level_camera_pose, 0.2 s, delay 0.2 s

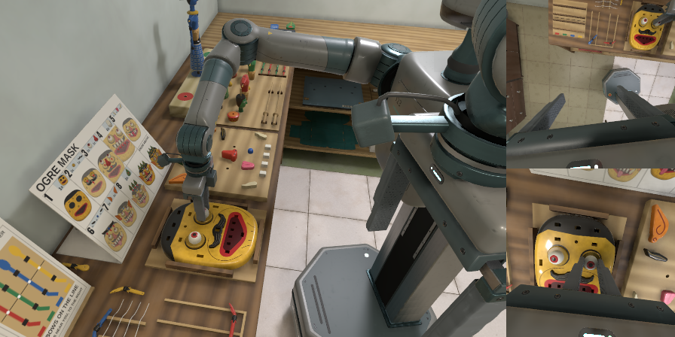R -130 755 625, 0 100 0, 16 0 99, 32. L 168 327 188, 0 100 0, -11 0 99, 128. Base. Camera 795, 1 68 73, 100 -2 0
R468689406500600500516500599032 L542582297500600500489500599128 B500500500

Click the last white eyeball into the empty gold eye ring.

R468690406500600500516500599047
